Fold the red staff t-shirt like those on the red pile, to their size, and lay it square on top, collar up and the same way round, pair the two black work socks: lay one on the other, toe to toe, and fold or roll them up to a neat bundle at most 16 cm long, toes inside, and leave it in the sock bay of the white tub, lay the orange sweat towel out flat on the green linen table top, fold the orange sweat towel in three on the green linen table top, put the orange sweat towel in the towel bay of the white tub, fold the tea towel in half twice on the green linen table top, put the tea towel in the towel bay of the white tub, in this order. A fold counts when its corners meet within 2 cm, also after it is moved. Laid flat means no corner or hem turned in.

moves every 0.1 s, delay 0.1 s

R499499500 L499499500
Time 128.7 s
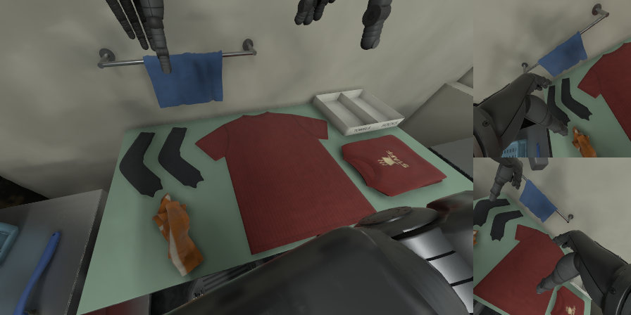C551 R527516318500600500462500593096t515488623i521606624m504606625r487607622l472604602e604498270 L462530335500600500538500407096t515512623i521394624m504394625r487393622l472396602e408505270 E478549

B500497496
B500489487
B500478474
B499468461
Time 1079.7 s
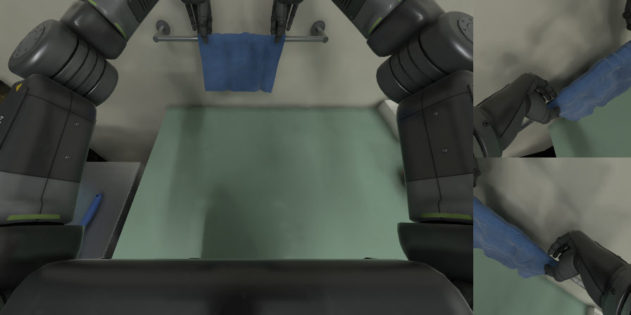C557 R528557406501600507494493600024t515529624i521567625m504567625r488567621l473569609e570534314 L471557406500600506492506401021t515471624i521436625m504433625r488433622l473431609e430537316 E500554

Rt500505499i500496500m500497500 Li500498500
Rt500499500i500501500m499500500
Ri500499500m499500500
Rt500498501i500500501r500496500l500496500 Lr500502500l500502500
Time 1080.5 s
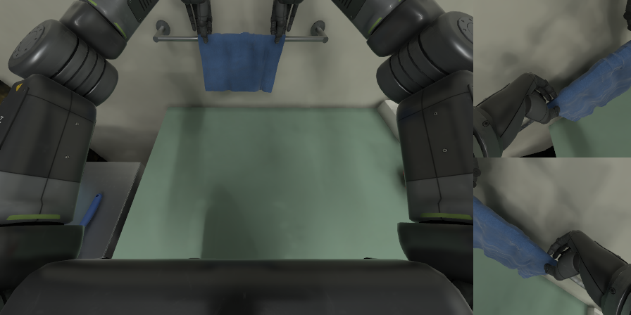C557 R528557406501600507494493600019t515531624i521564625m504565625r488562621l472564609e570534314 L471557406500600506492506401019t515470623i521435625m504435625r488435622l473433609e430537316 E500554

Lt501491498i500505499
Rt500501500i500499500r500498500l500498500 Lt500502501i500500501r500499500l500499500
Rt500507499i500496499m500498500r500495500l500495500 Lt500500501i500501500r500502500l500502500
Rt500499500i500499500m499500500r500501500l500501500 Lt500495499i500504499m500501500r500503500
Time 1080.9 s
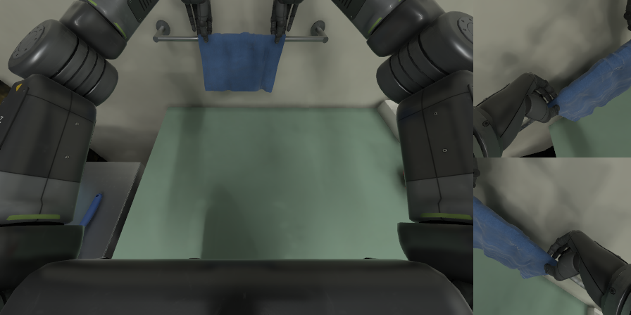C557 R528557406501600507494493600019t515530624i521564626m504564625r488563622l472565609e570534314 L471557406500600506492506401016t516467623i521436625m504436625r488438622l473436609e430537316 E500554

Rm500501500 Lt500493498i500505499m500502500r500504500l500504500
Rm500501500r500504500 Lt500496499i500504499r500503500l500503500
Lt500498499i500503499m500501500
Lt500499500
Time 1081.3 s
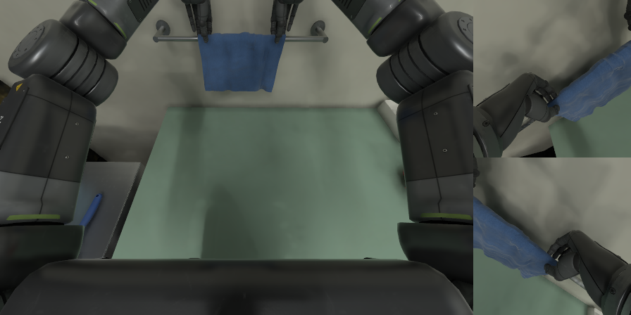C557 R528557406501600507494493600019t515530624i521564626m504564625r488564622l472566609e570534314 L471557406500600506492506401015t515467624i521437625m504437625r487440622l473440609e430537316 E500554

Lt500499500i500502500r500502499
Lt500499500
Li500501500
Ri500499499 Lt500499500
Ll500501500
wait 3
Rt500503500i500497500m500497500r500496500l500497500 Lt500496499i499503499m500501500
Ri500499500m500499500r500495500l500495500 Lt501492498i499506499m500502500
Rt500500501m500499500r500498500l500498500 Lt501487496i499508498m500504499r500502500
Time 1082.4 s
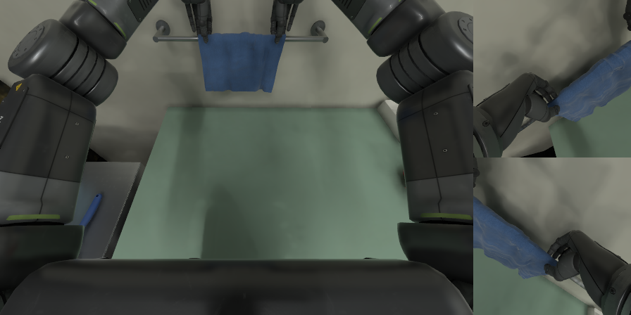C557 R528557406501600507494493600019t515530624i521564625m504563625r488564622l472565609e570534314 L471557406500600506492506401015t515467624i521437626m504437625r487441622l473441609e430537315 E500554

Rt500501500m500499500r500497500l500498500 Lt501487496i500509498
Rt500506498i500496499m500497499r500496500l500497500 Li500508498r500503499
Rt501512496i500493498m500495498 Lt501489497
Rt501513496i499492498 Lt501487496i500509497l499501500
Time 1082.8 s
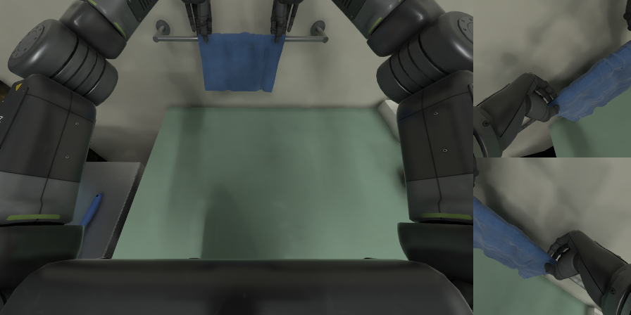C557 R528557406501600507494493600016t515532624i521563625m504562625r488560622l472560609e570534314 L471557406500600506492506401014t515466624i521437626m504438625r487441622l473441609e429537316 E500554

Lt501486496m500504499
R499499498 Ll500501500
R499498498i500492498 L500498498
Li499510497m501505498
R500498499 L500497498
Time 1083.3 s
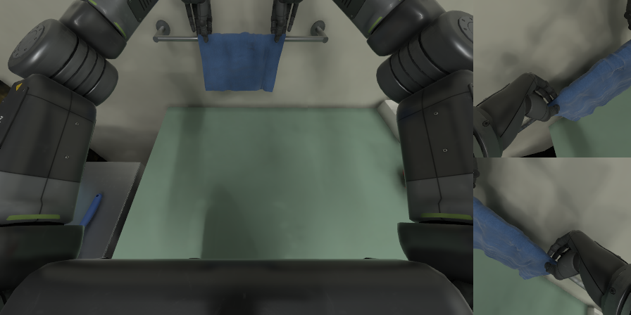C557 R528557406501600507494493600013t515534623i520563625m504562625r488559622l472559609e570534314 L471557406500600506492506401013t516466624i521437626m504438626r487441622l473442609e430537316 E500554

R500499499t501510497l500499500 L500496498r501503500
R500499499t500504499i500496499m500499500r500499500 L500496499t500491497i500508498m500504499
R500498499t500500501i500499500 L500498499t500496499i500505499m500502500
R500498500t500499501i500499500r500499500 L499499500l500501500
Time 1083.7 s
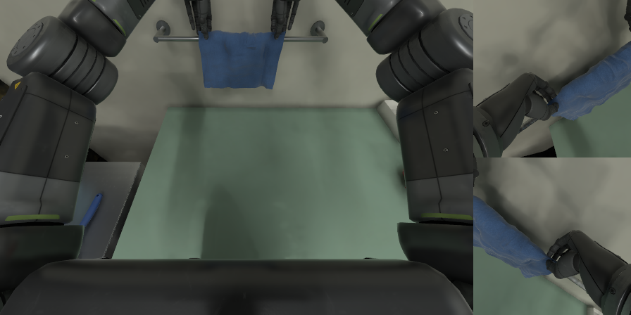C557 R528555406501600507494493600004t516540622i521559624m504559624r488557622l472558609e569534314 L472555406500600507492507401003t516459622i521441625m504441624r488444622l473442609e430536316 E500554

R500497500t500502499i500498499m500499500r500499500l500499500 L499498499t500498500i500504499m500501500r500501500
R500496499t500504498i500497499m500498500r500498500l500498500 L499497499t500496499i500504499
R500496498t500505498i500497499m500498500 Lt500494498i500505498m500502499r500502500l500501500
R500496498t500505499i500497500m500498500 L500496498t500493497i500505498m500502499
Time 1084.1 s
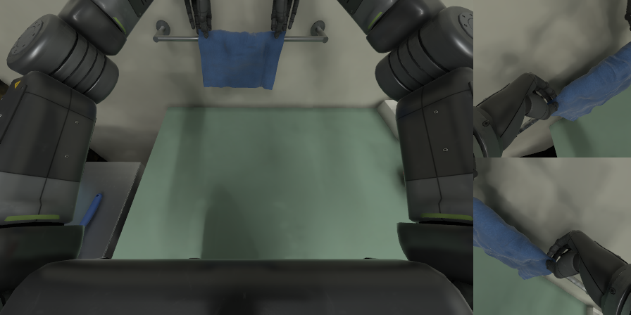C557 R528555406501600507494493600004t516539622i521558624m504558624r488556622l472558609e568533314 L471555406500600506492506401002t516459623i521442625m504442625r488445622l473443609e431536316 E500554

R500496498t501505499i500497500 L500496498i499505498m500502499
R500496499t501505498i500496499m500498499 L500495498t501493498i499505499
R500496498t501506498i500495498m500497499r500499500l500499500 L499496498
R500496498 L499496498m500501500
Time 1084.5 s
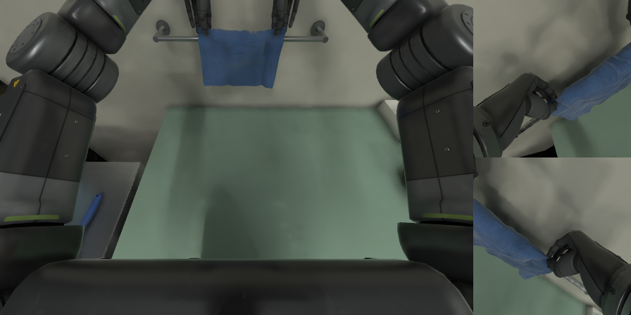C557 R528554406501600507494493600000t516543622i521557625m504556624r488554622l472556609e568533314 L472554406500600506492506401000t515457622i521443624m504444624r488446622l473444609e431535315 E500554

R500496498 L499496499t501493497i500506498m500502500r500501500l500501500
R499496499r500499500 L500496499t501492497i500507498l500502500
R499496499 L500496498
R500496498l501499500 L500497498
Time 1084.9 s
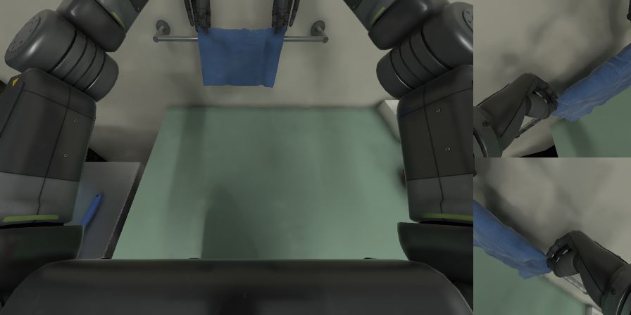C557 R528553406501600507494493600000t516543622i521557624m504555624r488553622l472555609e568532314 L471553406500600506492506401000t515457622i521443625m504445624r488447622l473445609e432534315 E500554

R500496498 L500496498m500502500r500501500
R500496498 L500496498
R500495499 L500495498
R500494498 L500494499t501491497l500501500
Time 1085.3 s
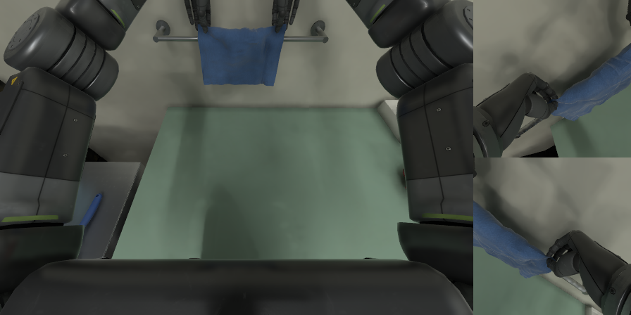C557 R528552406501600507494493600000t516543622i521557624m504555624r488553622l473555609e568532314 L471552406500600506492506401000t515457622i521444625m504445624r488448622l473446609e432534315 E500554

R499494498 L500494499i499507498
R500495498 L500495498
R500496499 L499496498m500502499r500501500
Lt501490496i500508497
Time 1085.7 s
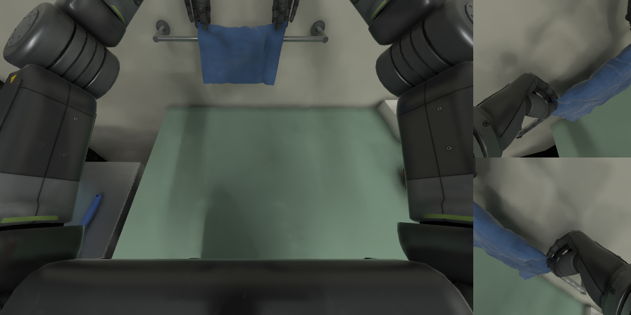C557 R528550406501600507494493600000t516543622i521557624m504555624r488553622l473554609e567531314 L472550406500600506492506401000t515457623i520444625m504445625r488448622l473447609e433533315 E500554

hold
hold
hold
L500499498
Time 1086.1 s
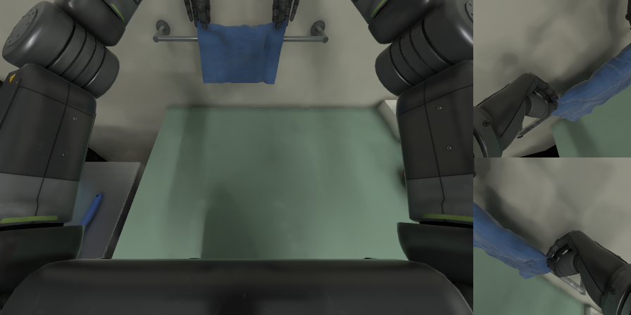C557 R528550406501600507494493600000t516543622i521557624m504555624r488553622l473554609e566530314 L471550406500600506492506401000t515457623i521444625m504446624r488449622l473447609e433532315 E500554

R500499498
hold
hold
hold
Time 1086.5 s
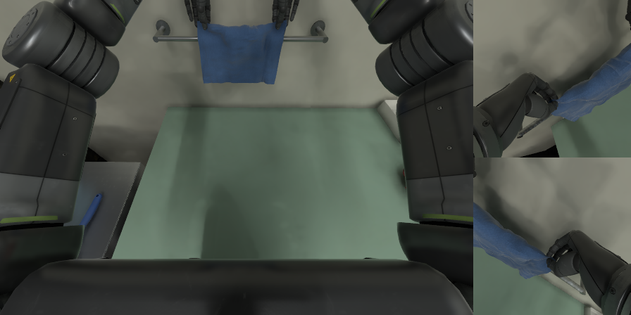C557 R528550406501600507494493600000t516543622i521557624m504555624r488553622l473554609e566530314 L471550406500600506492506401000t515457623i521444625m504446624r488449622l473447609e433532315 E500554

hold
R500496498t501509497i499493498m500498500 L499496498501500500500t501487495i499509497m500503499
R500491497502500500500t502517492i499488495m501495498 L499491497502500500500t503478490i499514494m500505497
R500483494504500501500t502519491i499486495 L499483494504500500500t503476488i499515493m500506497
R501477491506500501500t503520490m500494497r500499500 L499477490506500499500i499516493l499501500
R501473488507500500500l500499500e515490492 L499474487507500499500
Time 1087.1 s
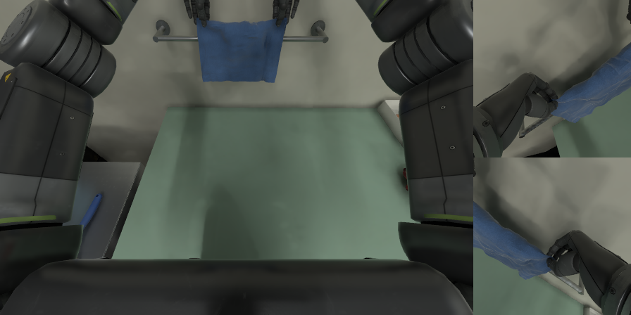C557 R528547405500600509494491599000t516544621i521557625m504554624r488553622l473554609e568530313 L471547406500600509492509401000t515456623i521444625m504446624r488449622l473447609e432532314 E500554

R501472485508500500500i498485494r500499500 L499473485508500499500
R500473484508500500500t503520490r500499500l500499500 L499473484508500500500
R501475482508500501500m501494498 L499475482508500499500
R500476480507500501500 L499476480507500499500
